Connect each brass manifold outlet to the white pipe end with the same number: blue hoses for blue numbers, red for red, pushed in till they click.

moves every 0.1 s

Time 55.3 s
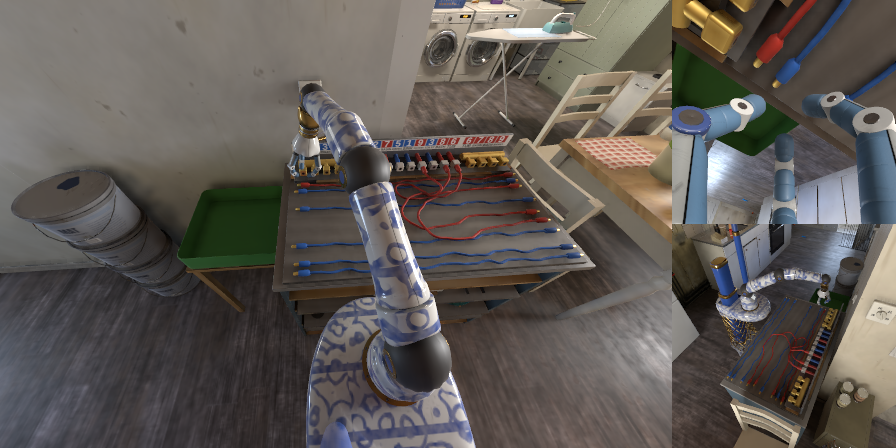C554 R469635406478597498521503402036t500474646i522513646m478513646e511572331 E496553

R499532500
R499528500
R500521500
R500511499
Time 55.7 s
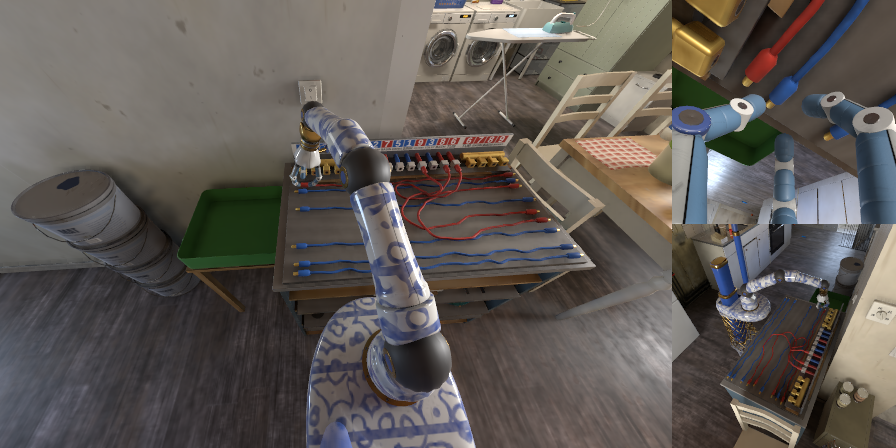C554 R468646406478597498520503402036t500474646i522513646m478513646e512573332 E496553

hold
hold
hold
R498508499
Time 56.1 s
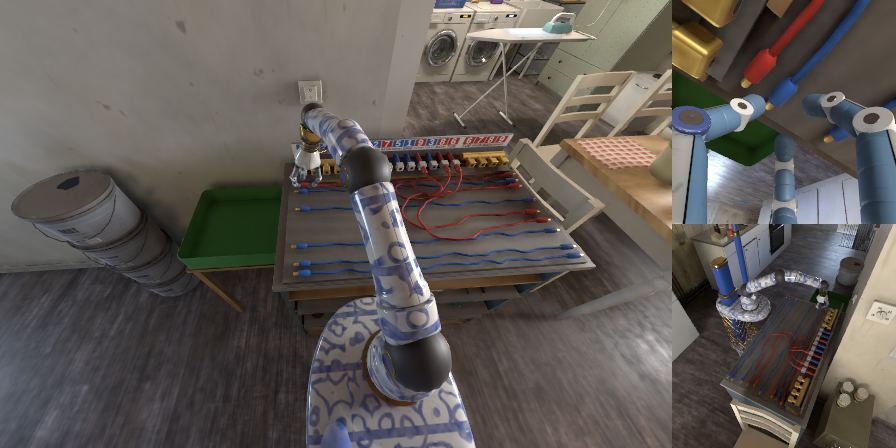C554 R468646406477597498520503402036t500474646i522513646m478513646e512573332 E496553

R495516498500499500500
R495522497
R497522498
R499518499
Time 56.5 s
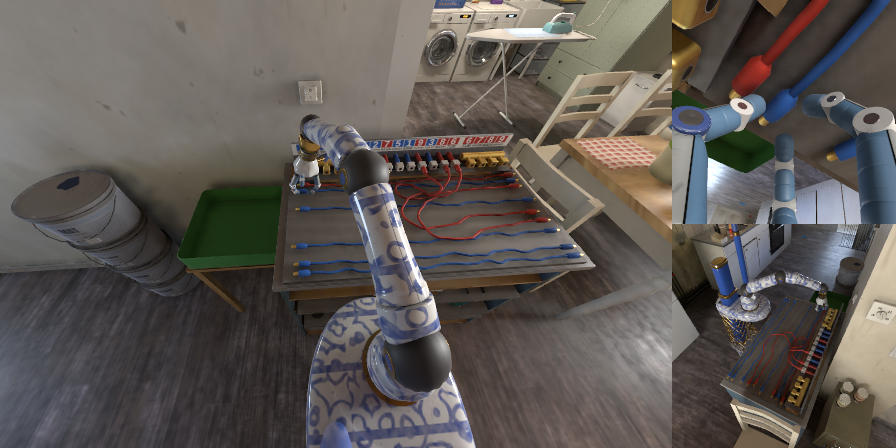C554 R467655405478597498521503402036t500474646i522513646m478513646e512575333 E496553

R499513500
R500507500
hold
Ri502501501
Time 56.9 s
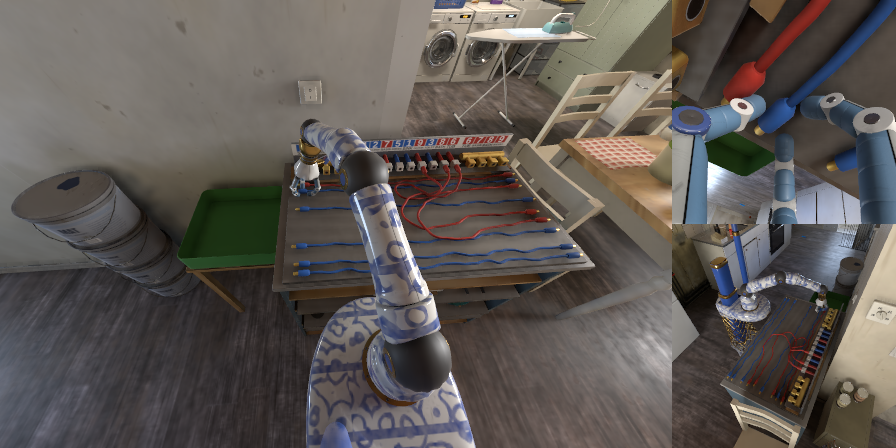C554 R467657405478597498521503402035t500474646i521512645m478513646e512576334 E496553

R499502500i502501502
Rt500502500i501500502m502499500
R499503500t500505500i498499501m504497500
Ri498499501
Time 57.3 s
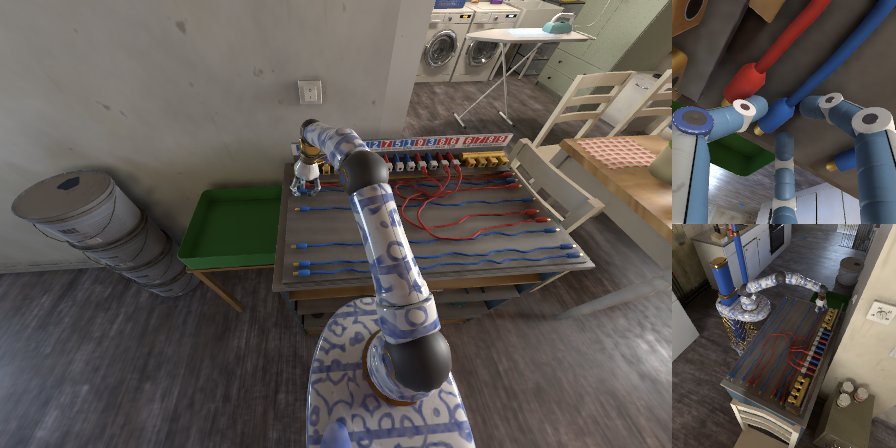C554 R467657405478598498521503402030t500477646i520512645m480511647e512576334 E496553

Rt500504499i496498499m505497498
Rt500517492i479488489m522488487
R498504501t500528484i466480476m533481474
Rt500533477i462477465m537478465
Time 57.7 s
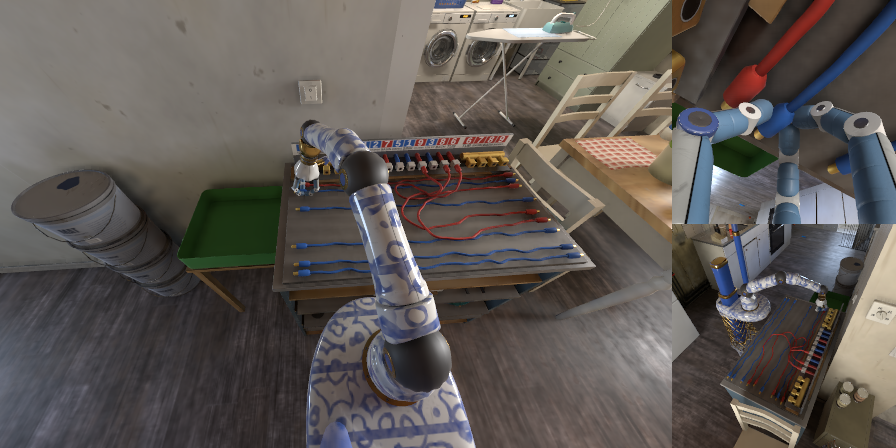C554 R467658405478597498521503402012t500481645i508509641m496509640e512576334 E496553

R499502500t500539469i462475457m534475459
Rt500538471i467476463m529476465
R500502500
Rt500539470i465475460m529475463
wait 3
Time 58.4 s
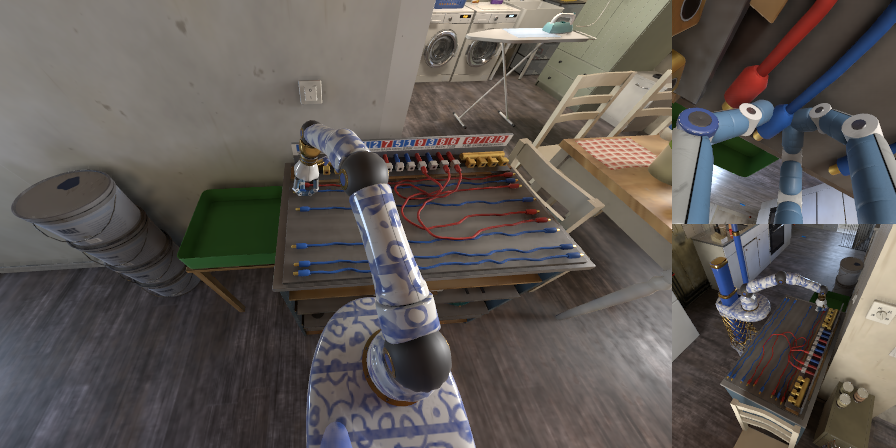C554 R466658405477597498521503402011t500482644i508510641m498510639e512577334 E496553

R501489497e505494498
R502474494
R509459491500502500500
R516456488500505500500t500535475i468477467m526476469
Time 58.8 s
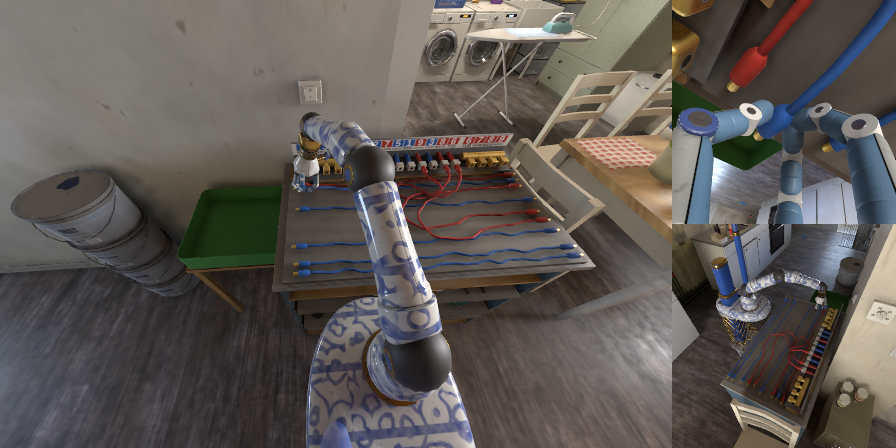C554 R468649403478597499520503402011t500482644i508510641m498510640e515571331 E496553

R519467489500517500500t500530480i472479474m521479476
R519482492500529500500t500534476i469477468m525477471
R520492494499536500500t500537472i466476462m528475465
R522495493499537500500t500539470i465475459m529474462
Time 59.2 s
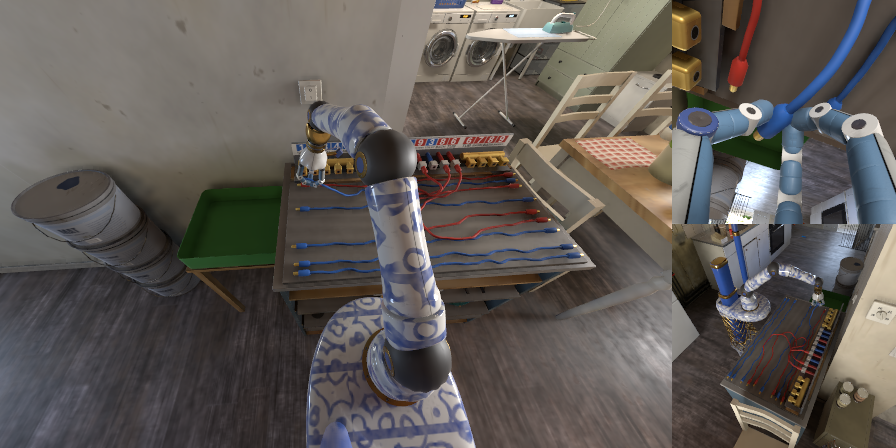C554 R476640400478597507485503401011t500482645i508509641m498510640e518558322 E496553

R525496493500537500500
R527497492500537500500
R527498493500537500500
R525499494500537500500
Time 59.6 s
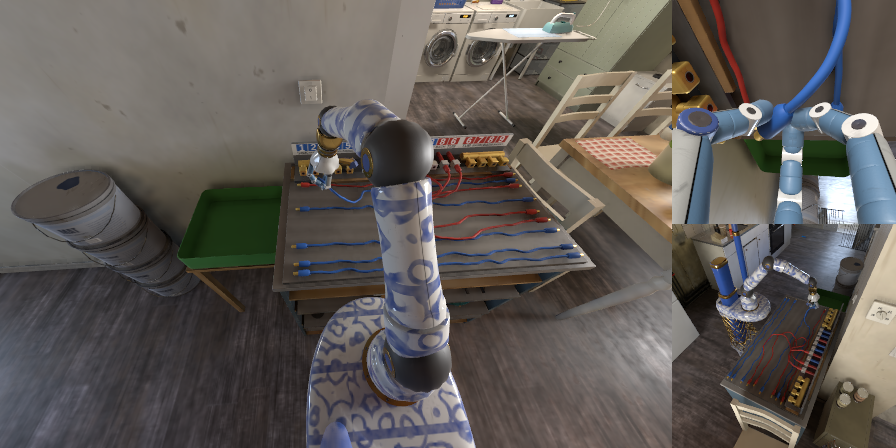C554 R487639397484597517436503423011t500482645i508509641m499510640e519550313 E496553

R522499495500537500500
R521500497500536500500e488494488
R522503500500533500500
R522509504500528500500
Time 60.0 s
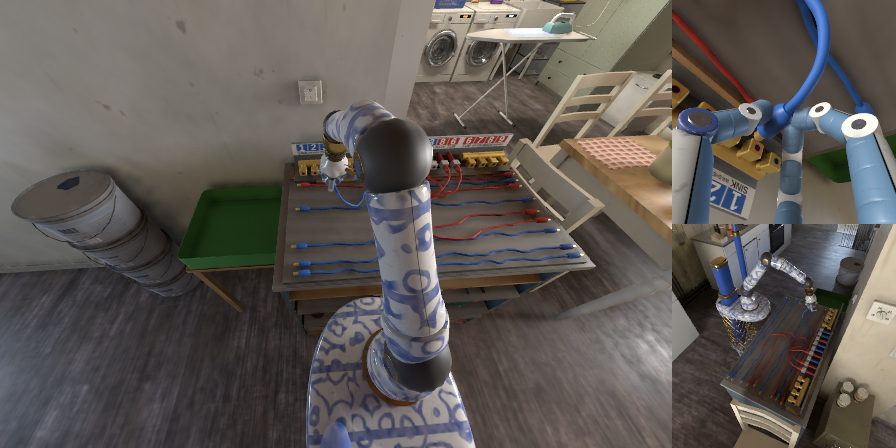C554 R496639396494597523407503464011t500482645i508509641m499510640e516547308 E496553

R516521519500517499500
R508531533t500537472i466476462m527475465
R502528536
R500518529500500500500t500538470i464475458m529475462
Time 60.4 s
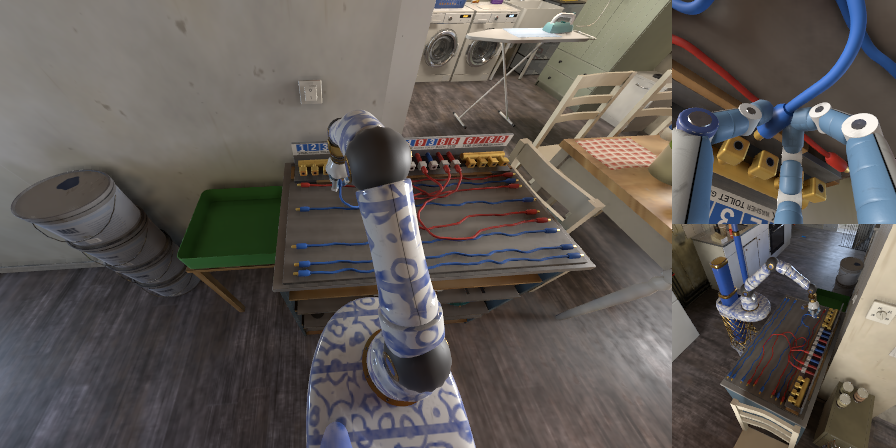C554 R501649406499597523402504479011t500482645i508509641m499510640e513556318 E496553

R499507516
R499503506
Rt500537473i465476462m527475465
Rt500532478i469479470m523477473
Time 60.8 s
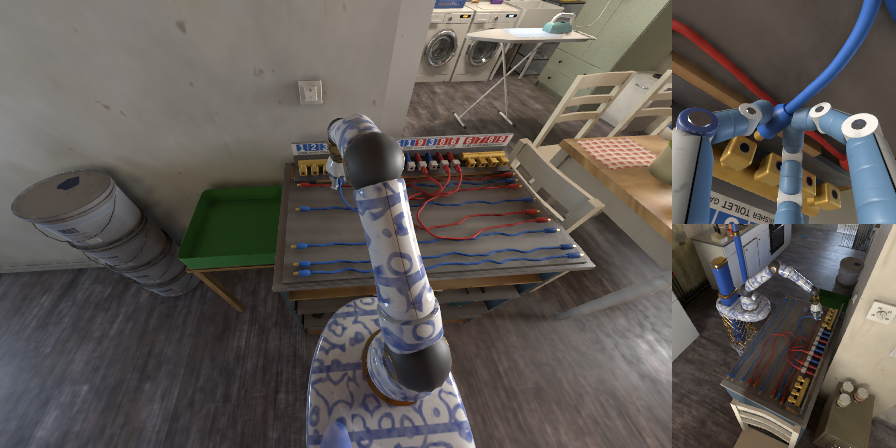C554 R501652411499597523402504479011t500482644i508509641m499510640e513559322 E496553

Rt500528482i473481476m519480479
hold
hold
hold
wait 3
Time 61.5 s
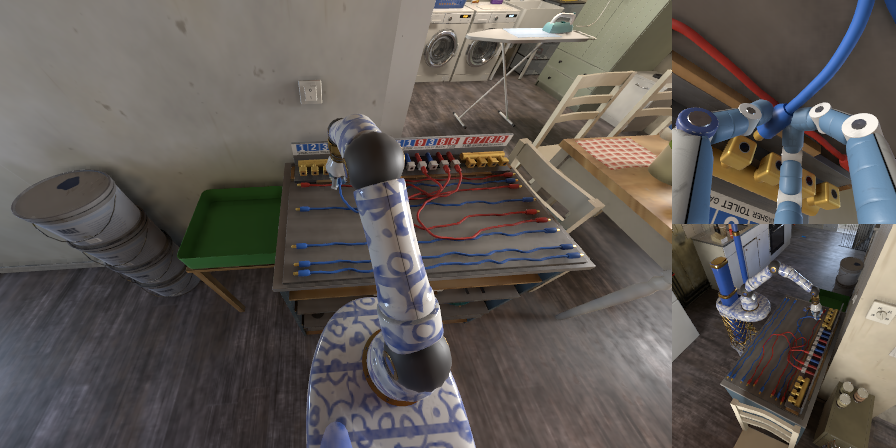C554 R501651411499597523402504479011t500482645i508509641m498510640e513559322 E496553

R499498507500501500500
R498498514500503500500
R498499517
R499499515
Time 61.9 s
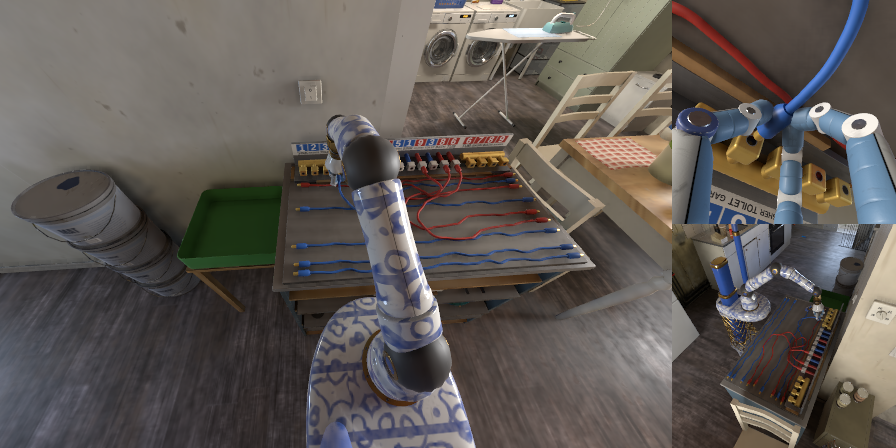C554 R500651415499597523402504481011t500482645i508509641m498510640e512563325 E496553

R499499513500501500500
R499499511
R498499511500502500500
R498500511501504501500t500532479i469479470m523478474
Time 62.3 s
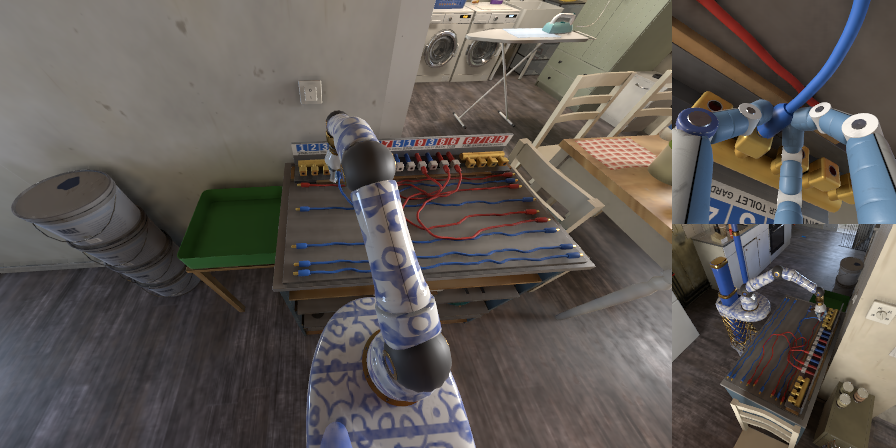C554 R500651420500598522401504483011t500482645i509509642m499510640e512568329 E496553

R497499512501505501500t500535475i466477463m526476468
R497499513501504500500t500539470i464475459m528474462
R497500513
hold
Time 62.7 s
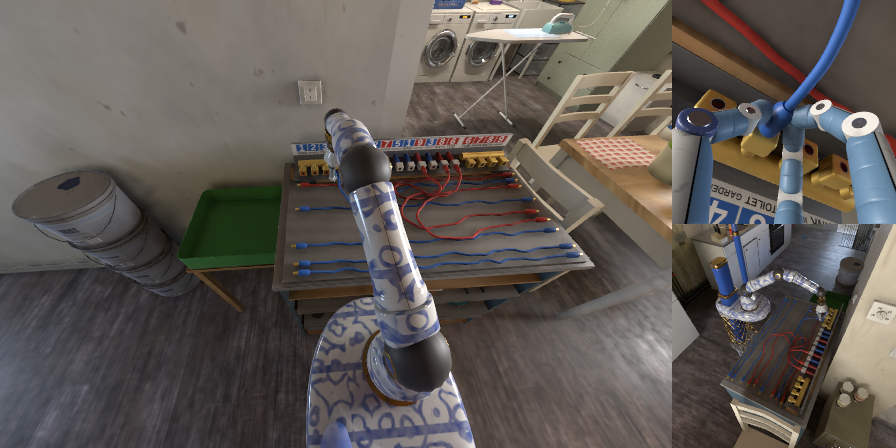C554 R499651422501598521401504489011t500482645i510508642m501509639e511571331 E496553

hold
R499500503501500500500t500531479i469480471m522480473
R500500500500500500500t500512495i487492493m509492493
R500500499t500499500i500500501m500501500
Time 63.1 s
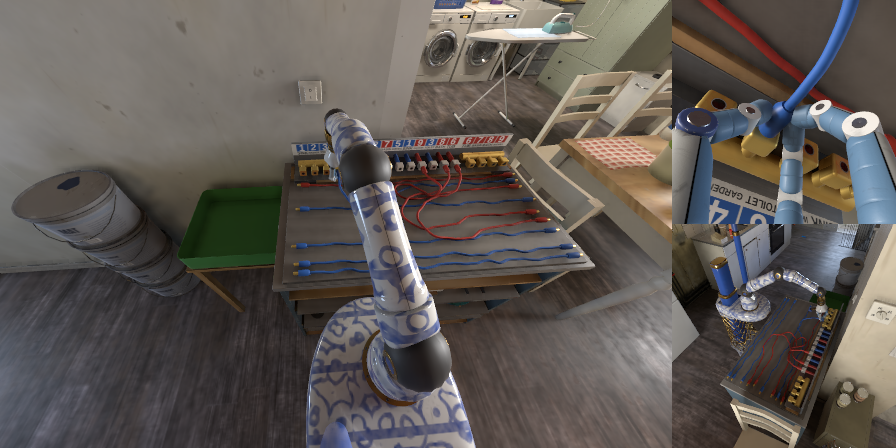C554 R500651421501598521401504490012t500481645i511508642m500509640e511570330 E496553

Rt500499500i501500500m499501500
hold
Rt500501499
hold
Ri498499499
R499493498i499499499
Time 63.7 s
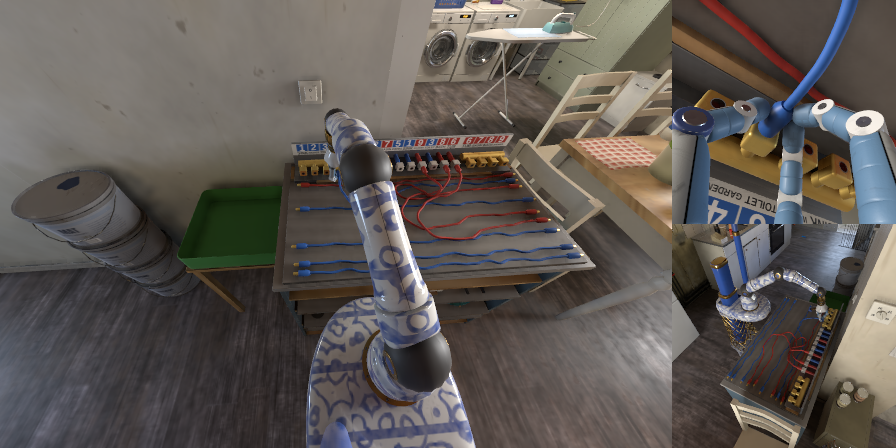C554 R500651421501598521401504489016t500478645i512509642m499510640e511570330 E496553

R498480494
R489469487
R474465477t500499500i502501501m493501502
R469472476499492499500t500493501i509504503m484506504
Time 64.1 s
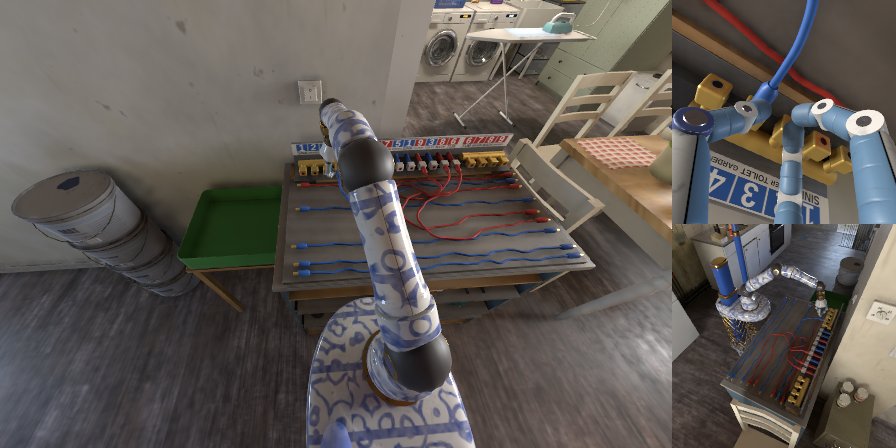C554 R494640416501598521401503489015t500479645i513509642m497510640e510563324 E496553

R476484484497478498500t500486502i515508504m476507506
R485495493495468498500t500482501i519510503m475508504
R487500497495464497500t500481501i519510502m477509503e503509509
R487501497496462496500t500481500i518510501m479509501e500511510
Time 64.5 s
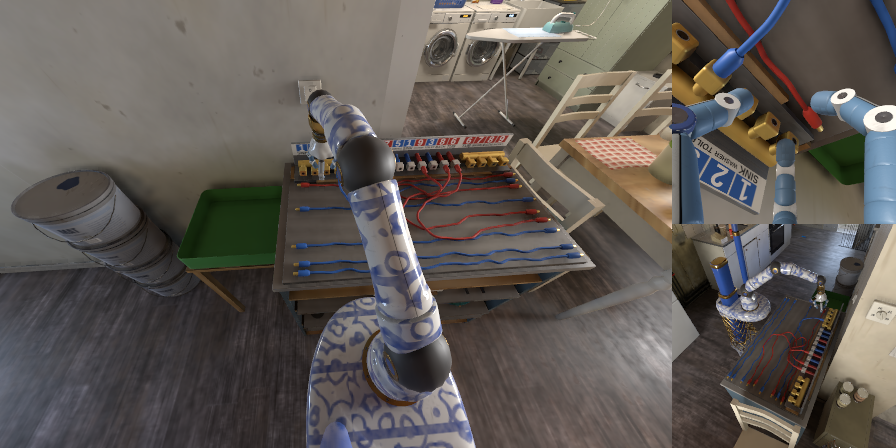C554 R486636411497599516413505452058t500460646i531519646m470519646e510562323 E496553

R486501498496462496500t500482500i517509500m481509500e500512510
R487501499497462496500t500490500e499512510
R487503498498463495500m493504500
R488504497499463495500t500499500
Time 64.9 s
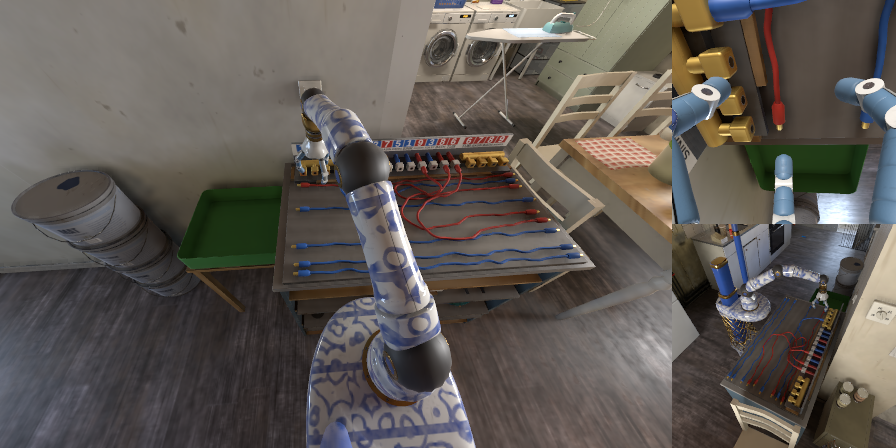C554 R481637410497599510451507413094t500445647i547527646m452527646e509567327 E496553

R489504498499463495500
R487507497499465495500
R482512496500470496500
R480517494501479497500
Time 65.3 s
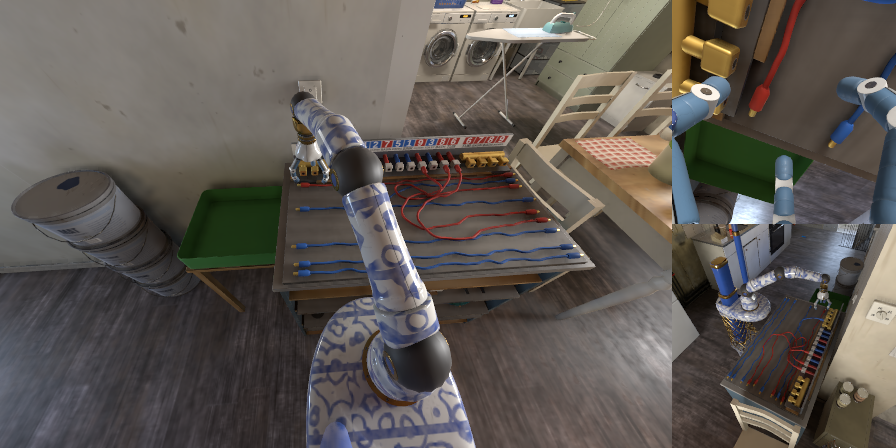C554 R475640409499600507499507400096t500444646i548527646m452528647e507571329 E496553

R482521493
R487518495500498500500
R494509498
R498502499
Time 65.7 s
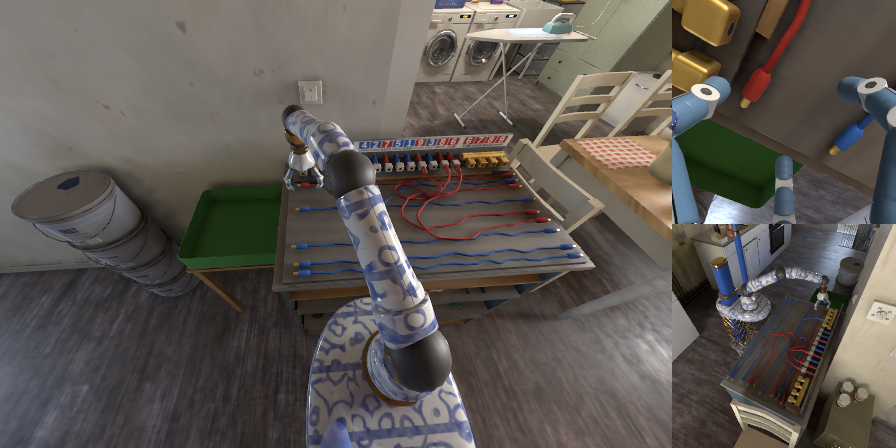C554 R469647407500600508507508401096t500444646i548528646m452528647e505573329 E496553

hold
hold
R499511501501504500500t500501500i499500500
R498522501501508500500t500514500i484491499m516491499
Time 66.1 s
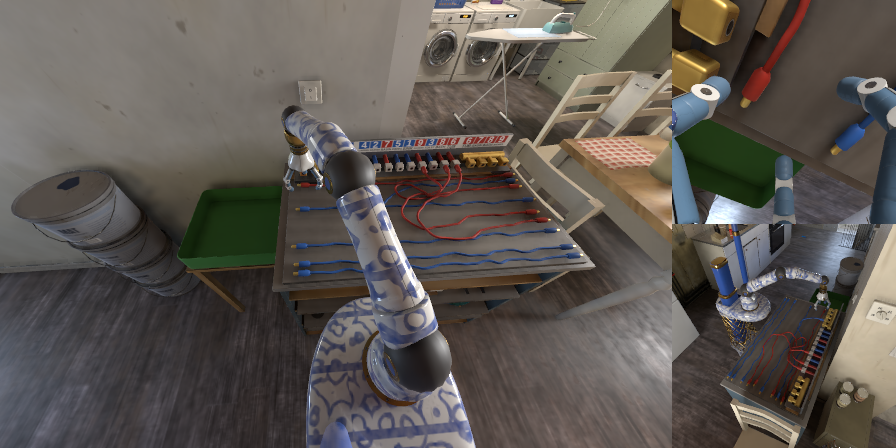C554 R469648407500600508505508400095t500444646i548528646m452528647e504573329 E496553

R498526501t500503500i498499500m502499500
R499522501500503500500t500510499i488493499m512493499
R500514500t500496500i505503500m495503500
Rm496502500
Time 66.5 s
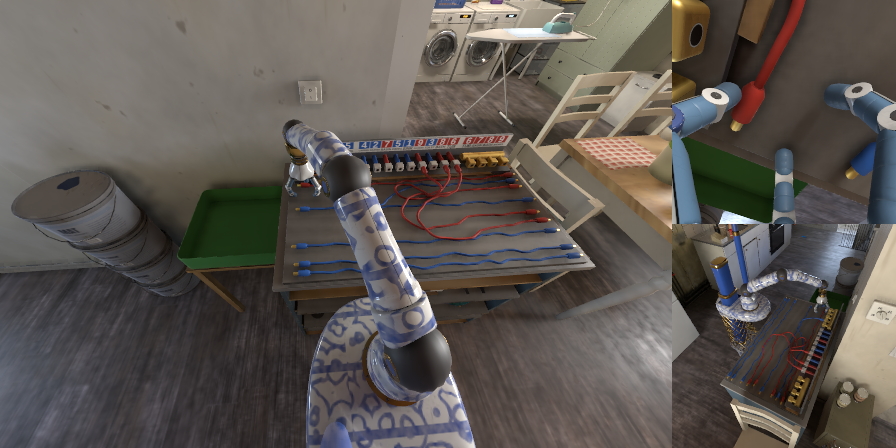C554 R468657407500600508499508400075t500453646i538522646m461523646e503576331 E496553

hold
Rm496502500
Rt500501500i500500501m501500500
R500499500500498501500t500505500i494496500m506497500
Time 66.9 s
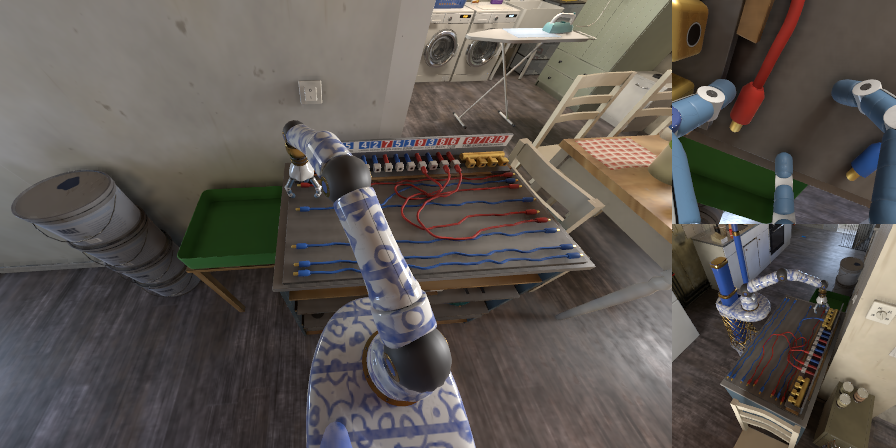C554 R468657407500600508499508400087t500449647i544526646m455526647e503576331 E496553

R500499499500497502500t500513499i484491498m516491498
R501499499499496503500t500501500i499500500m501499500
R501500499499495503500t500501500i501501500m499500500
R501500499499495503500t500498500
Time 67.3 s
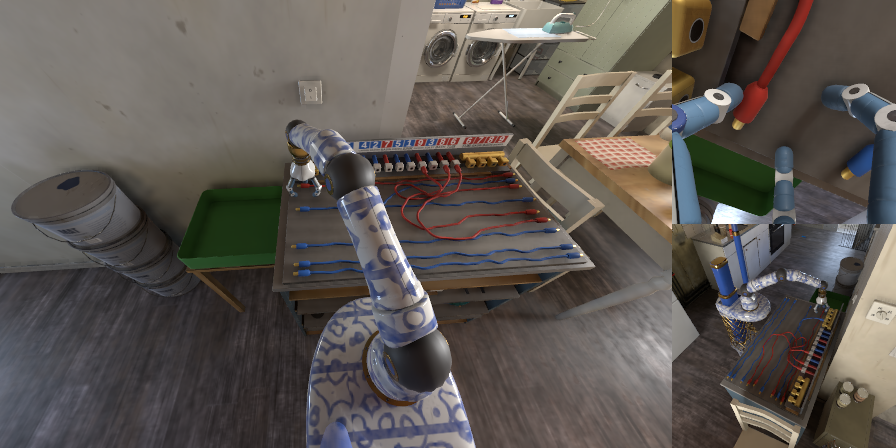C554 R468657407496600507505507400074t500454647i538522646m462522646e505575331 E496553

R500500499499496503500i500499500m501500500
R500500499499496503500t500506499i491495499m509495499
R500500499499496503500t500507499i490494498m510494498
R501499499499496503500t500508499i489494498m510494498
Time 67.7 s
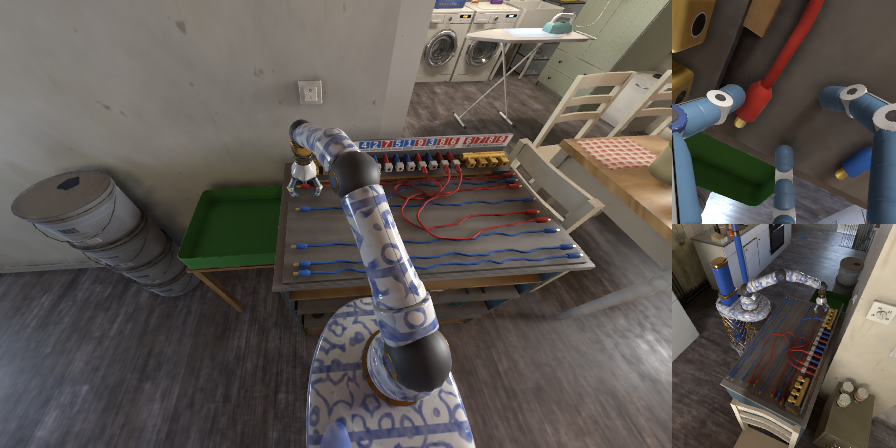C554 R468657406492600506510507401067t500456646i535520646m466520646e508575331 E496553

R501499499499496502500t500507499i493496499m507496499
R500500499499495502500t500501501i504502502m496503502
R500501499499495503500t500498501i503502502m497502502
R501500499499496503500t500500502i504502502m496502502
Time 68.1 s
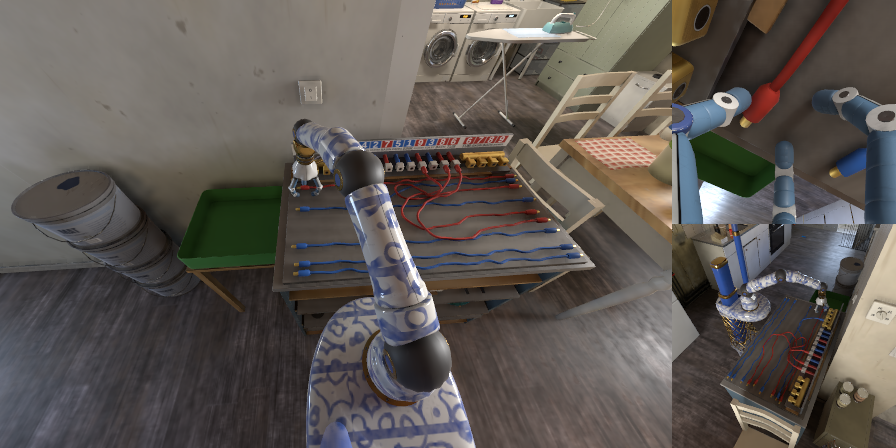C554 R468657406488599504517506402058t500461646i531518646m469518646e510574332 E496553

R501499499499496503500t500501500i500500501m500499500
R500499499498496503500t500502500i498499500m503498500
R501500499498496503500t500512497i484491495m516491495
R500500499499496502500t500525491i469482484m531482484
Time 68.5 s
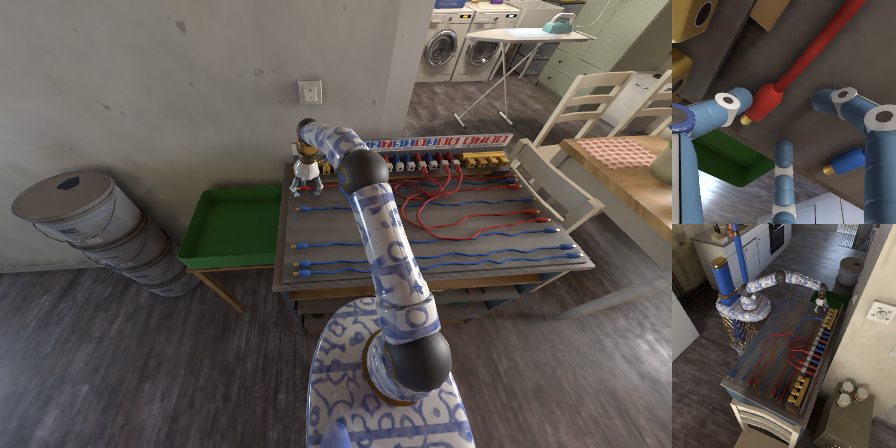C554 R468657405483599501522505403049t500464646i527516646m473515646e512575333 E496553

R500500499499495502500t500534484i461477473m539478473e508503504
R501500499498495502500t500495503i510506505m490506505e512506506
R501501500498496503500t500484509m481513512
R501501499498496503500t500484509
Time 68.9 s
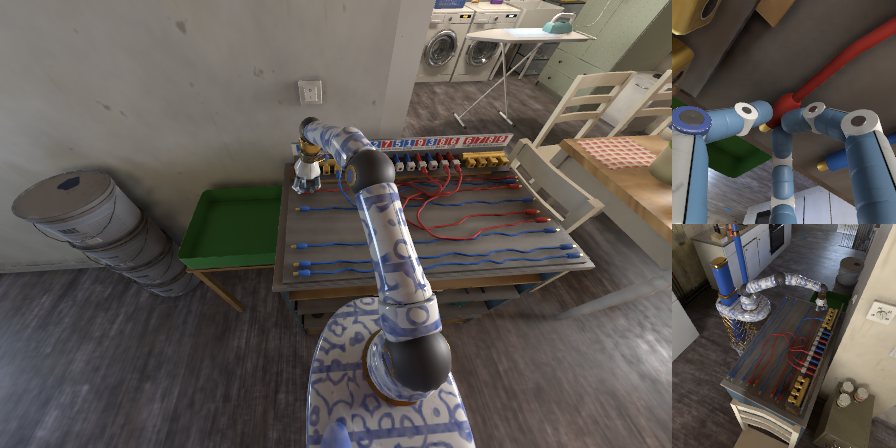C554 R468656405480598498528504404019t500475645i508505637m484508643e515576335 E496553

R501503499498496503500i522512511e516509508
Rt500501499i524511510
R500500500500499501500i507503502
Rt500500499i503500501
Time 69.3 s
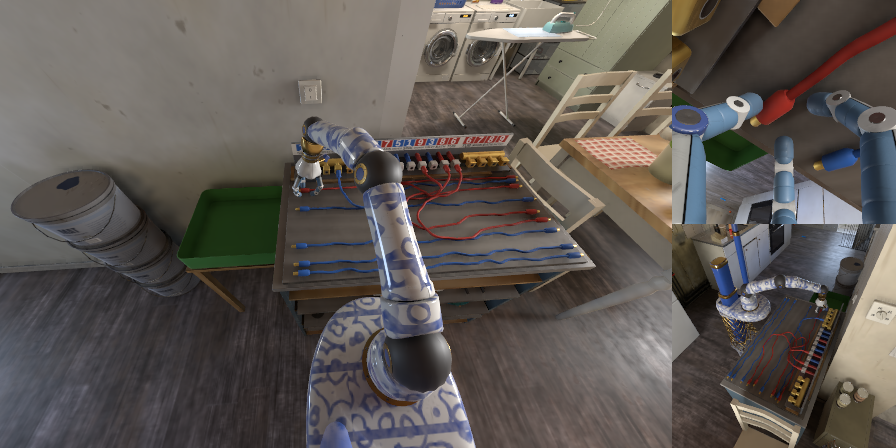C554 R468656405478597496532503405042t500472646i526515647m475514647e520578337 E496553

hold
hold
R500501502500504500500
R500502503500508500500
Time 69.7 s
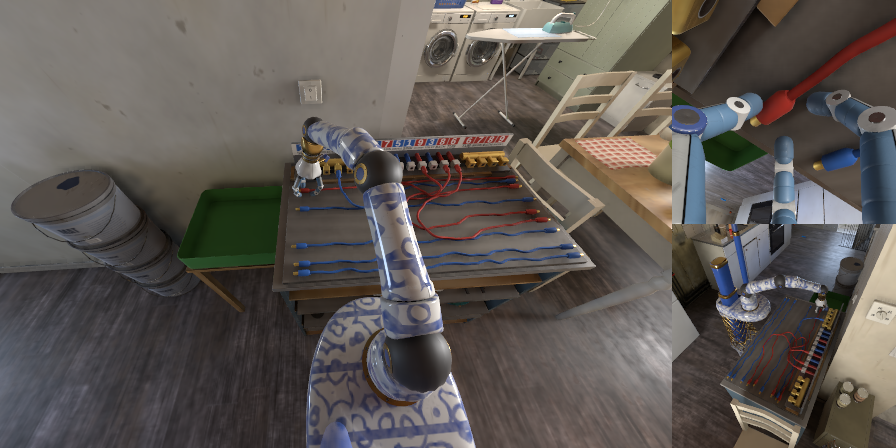C554 R468656405478597496530503405042t500471646i526515647m475514647e519578337 E496553

R500504503500508500500
R500505503500506500500
R499505502i502499501
hold
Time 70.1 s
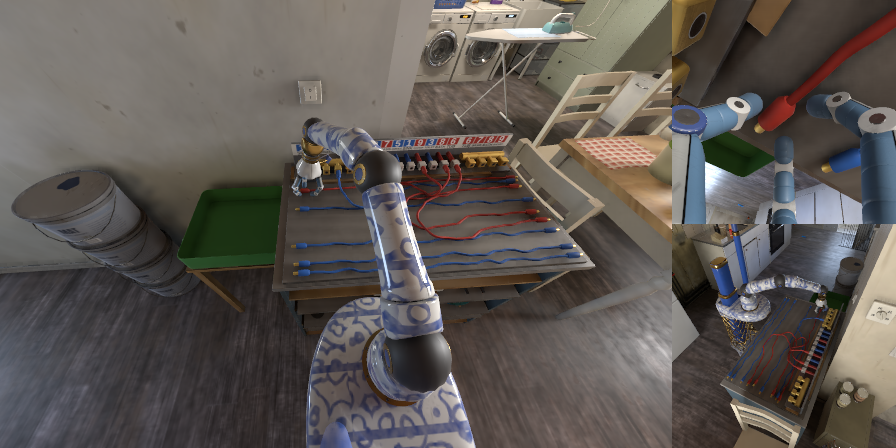C554 R469657406478598498522503402042t500471646i524516646m475514647e519578337 E496553

Ri503498501
hold
Rt500502500i501497501m503499500
R499505501t500504500i498497501m505497500
Rt500504500
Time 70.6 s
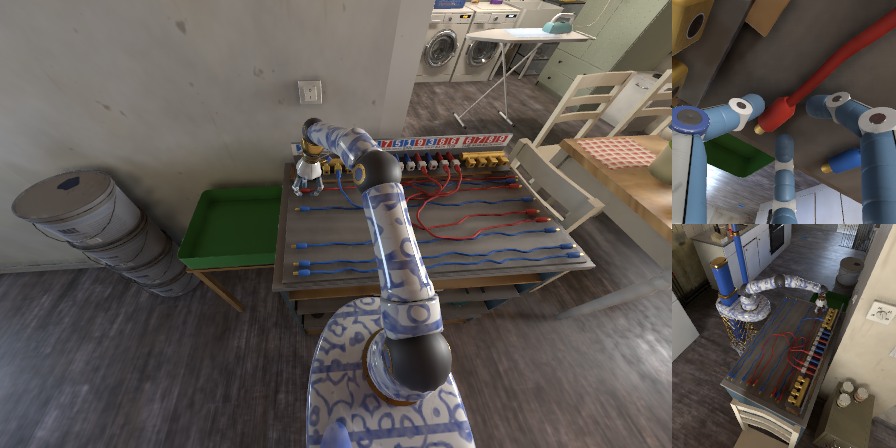C554 R469657406479598498522503402037t500474646i523516646m478513647e519578337 E496553

Rt500504500m505497500
Rt500504500i499497501
R497505501i499497501
R497506501t500504500m503498500
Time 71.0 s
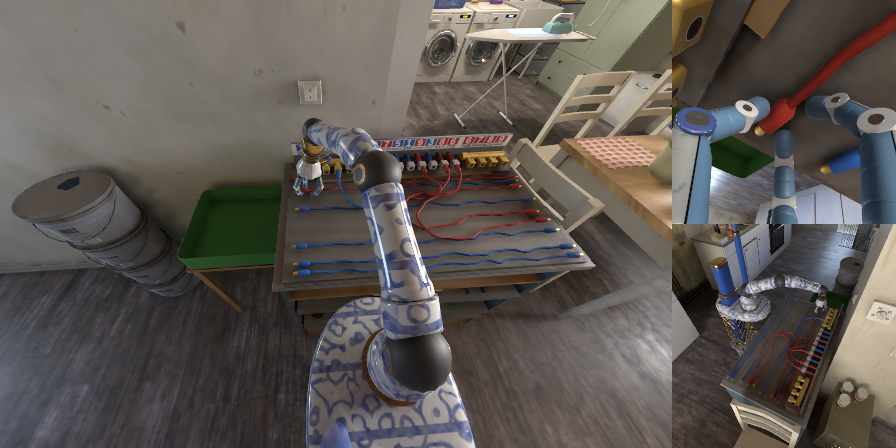C554 R469657406479598498522503402031t500478646i523515646m482511647e519578337 E496553

Rt500504500m505497500
R497507502t500504500
Rt500502500m505497500
R497507501t500508496i492493497m511493494
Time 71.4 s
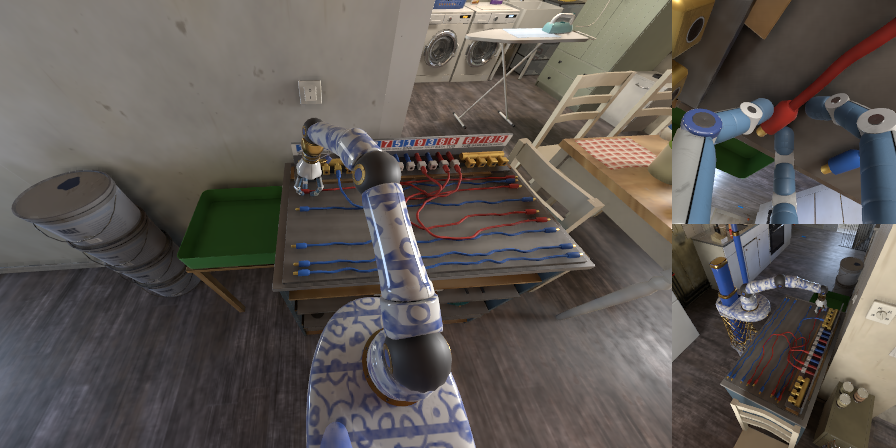C554 R469657406479598498522503402026t500481647i522516645m485509648e518578337 E496553

Rt500524485i472480482m531481475
Rt500537472i459474463m542474453
R499505500t500540468i459475458m542472448
Ri465475463m532472456
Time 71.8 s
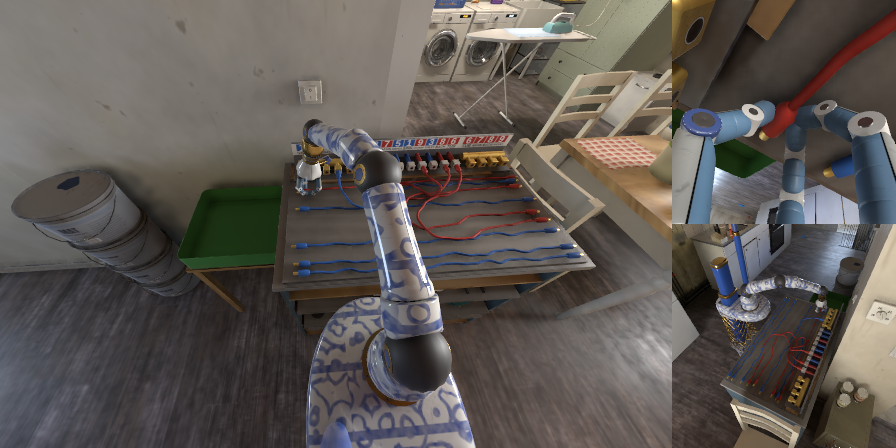C554 R468658406478597498522503402013t500484645i512511641m502511640e519578337 E496553

Rm529471458
hold
R499501499
R499490497
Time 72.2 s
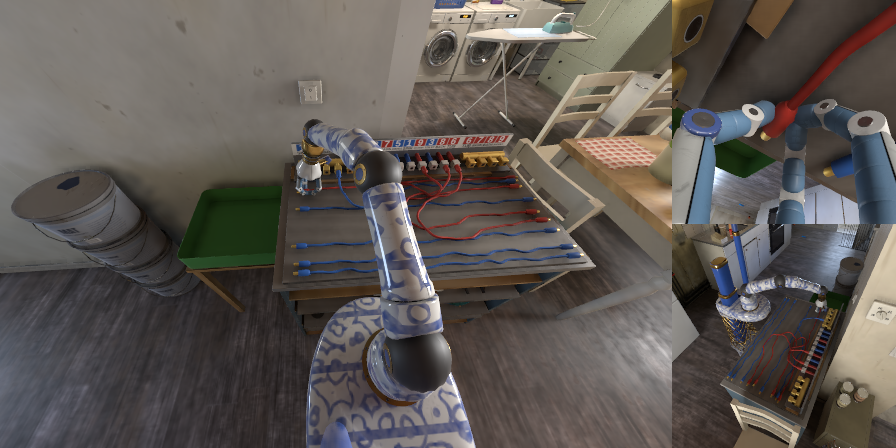C554 R468658406478597498522503402013t500484645i513510641m503511640e519578337 E496553

R502475494
R512459491t500538470i464478465m526472462
R524454489500503500500t500534476i467482473m520475472
R533465490499516500500t500530480i470483476m516475477
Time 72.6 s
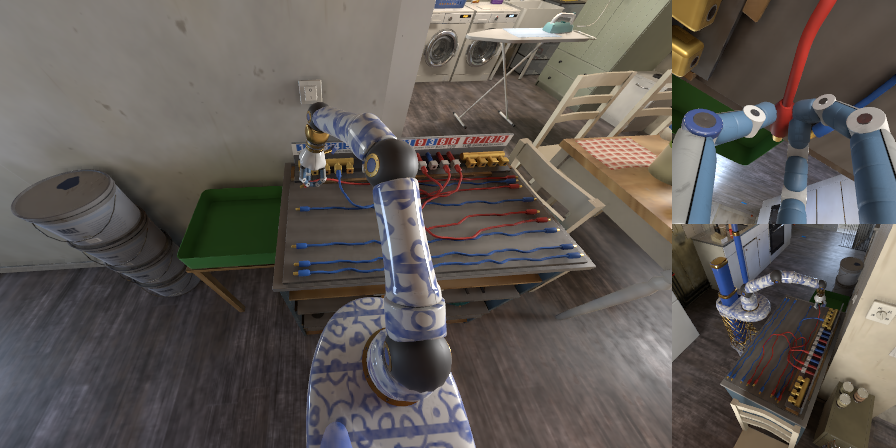C554 R475642402478597500518504402014t500485644i516507642m507511638e523569332 E496553

R540481491499529500500t500533476i465482470m519474471
R551492492499536500500t500536472i462480464m522473465
R560495492499537500500t500537470i460480461m523472462
R565496492499537501500i459481460
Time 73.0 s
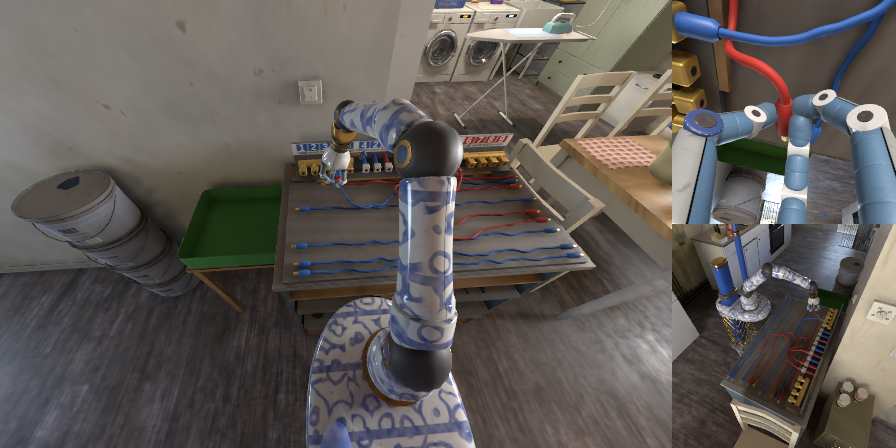C554 R496638399479597510468503405015t500488643i520503642m512507635e533554321 E496553

R566497492499537500500t500536471m519474466
R565496491499536500500t500522483i456489463m514484482
R564496491499536500500t500513492i471494476m496494513
R562496492499535500500t500474521i514515515m463514541
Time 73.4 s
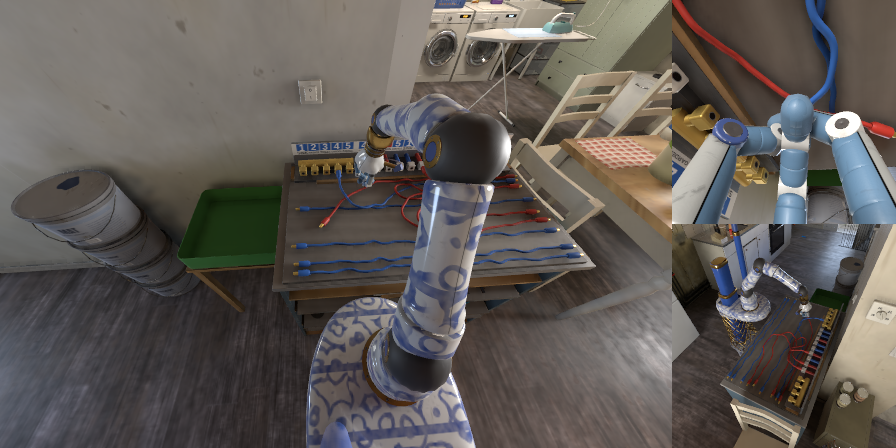C554 R524637395486597518424501435018t500515626i500496636m530491614e539546310 E496553

R540497495500523500500t500477520i510511513m466512536
R515499498t500482518i506507508
R501500500500501499500i495504502
Ri494497500
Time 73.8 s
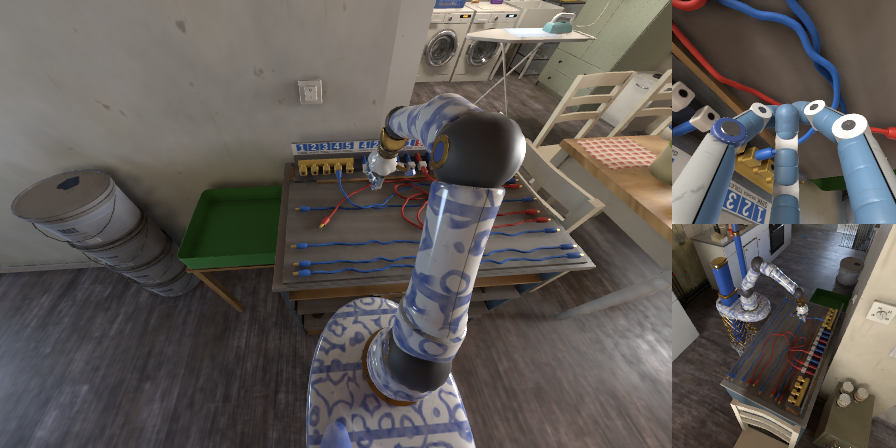C554 R531636395489597520416501446004t500495647i510507648m511496637e541544307 E496553

Ri493495499m485506510
R500500500500500500500i497497498
Rt500503498i496495496m487504508
Rt500505498i495494495m489503507
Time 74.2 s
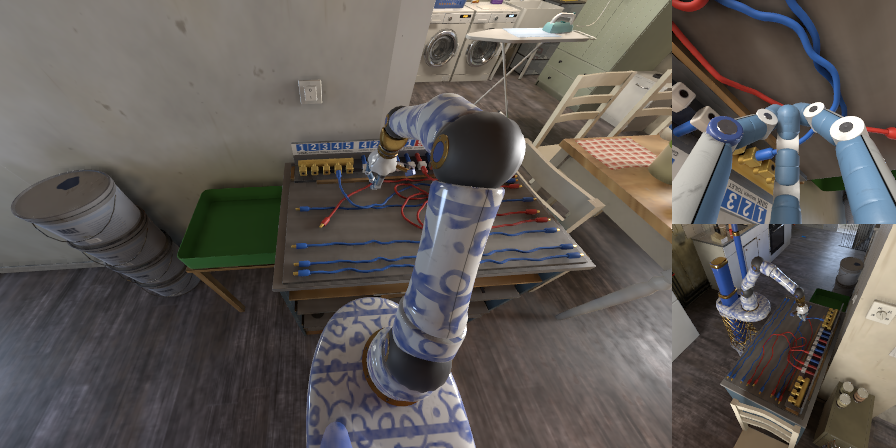C554 R531636395489597520416501446004t500494647i509508648m511497637e540544307 E496553

Rt500506498i494493496m489502507
R499500499500502500500t500505498i494494496m489503507
R497500498500509500500t500497499i500497498m482507509
R494500497500518500500t500486499i509502498m472513509
R491500495500527500500t500481499i513504498m467516509
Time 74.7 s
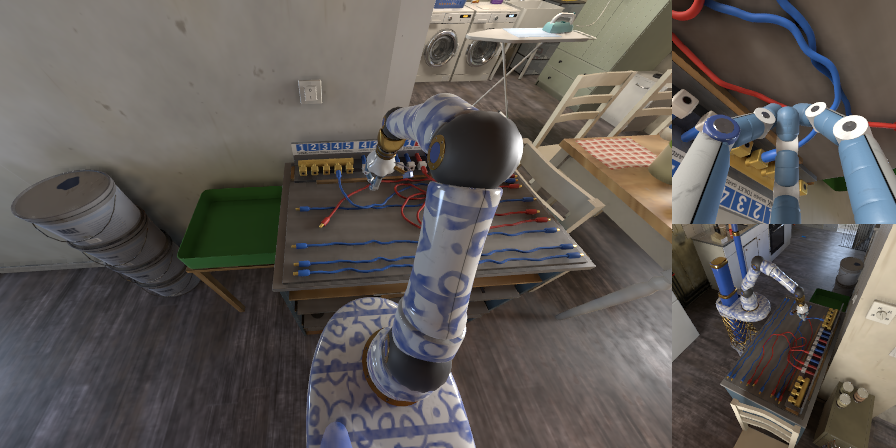C554 R530637394491597521409501458005t500489647i511510648m504500640e538544306 E496553

R489499494500534500500t500485499i511503499m473513507
R488500493500537500500
R488500494500537500500t500497500
R488500494500537500500
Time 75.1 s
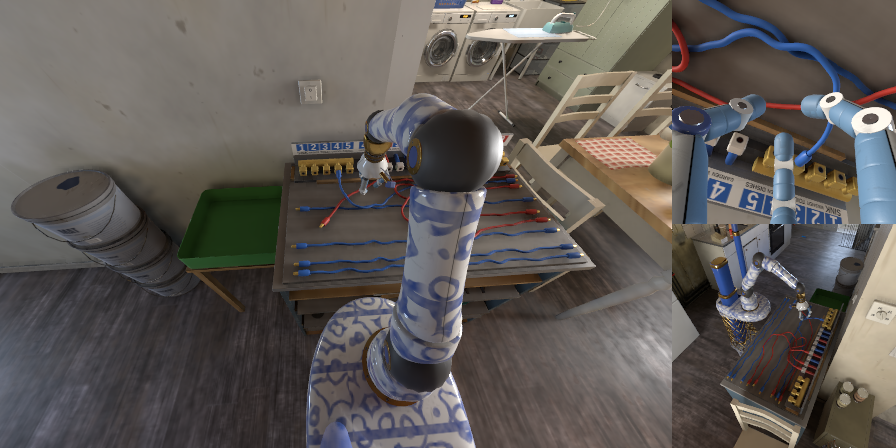C554 R525637391503597523400501507035t500474646i522513647m478512647e530542303 E496553

R488500494500538500500
R488500494500538500500
R488501494500538500500
R488500494500537500500
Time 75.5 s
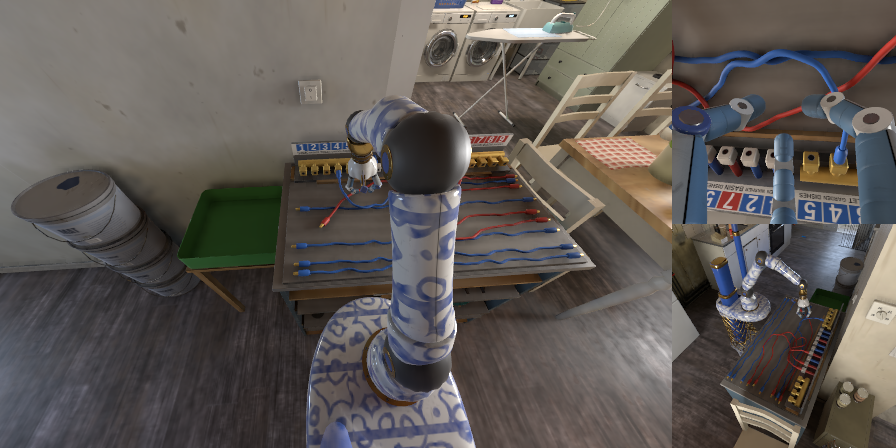C554 R521637389515597518418502557036t500474647i522513647m478513647e523543304 E496553

R488500494499537500500
R488500494499538500500
R489501495500538500500
R489501495500538500500
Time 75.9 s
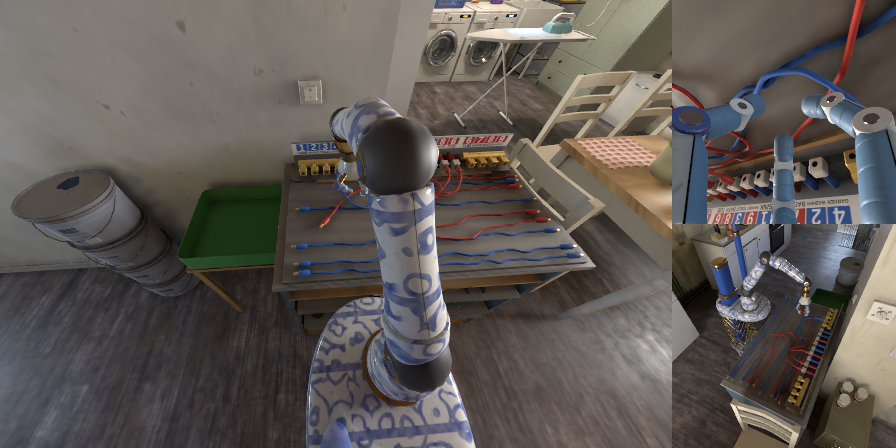C554 R516637386522597507459502591036t500474647i522513647m478513647e516546307 E496553

R489501494500537501500
R489500494500537501500
R489500494500537500500
R489500495500538500500
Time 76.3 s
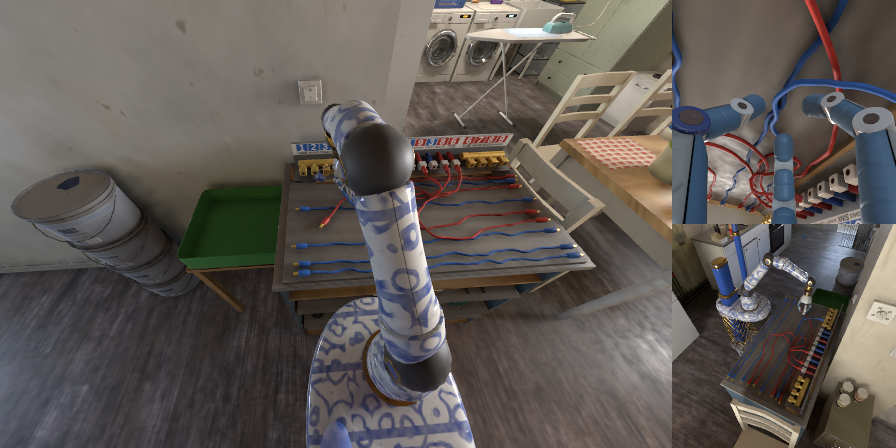C554 R512637383522597495512502599036t500474647i522513647m477513647e511550310 E496553

R490501495500538501500
R490501495500537501500
R491500494499537501500
R491500494499537500500
